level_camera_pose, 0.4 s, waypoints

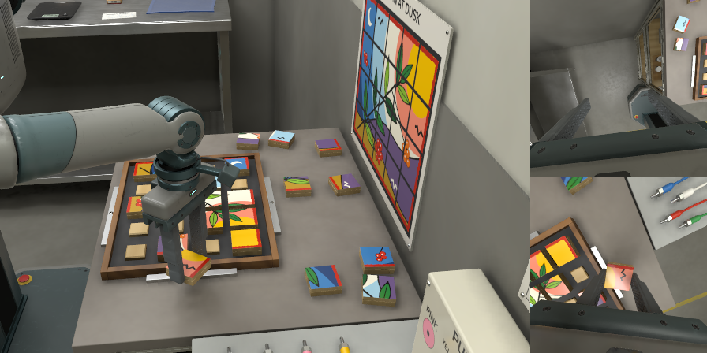R -131 614 686, 0 100 0, -49 0 -87, 53. L -191 362 1499, 0 100 0, 10 0 -99, 128. Base. Camera 673, 0 54 84, 100 0 0
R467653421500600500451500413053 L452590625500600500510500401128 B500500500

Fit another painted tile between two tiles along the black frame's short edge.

R473655442500600500404500473046
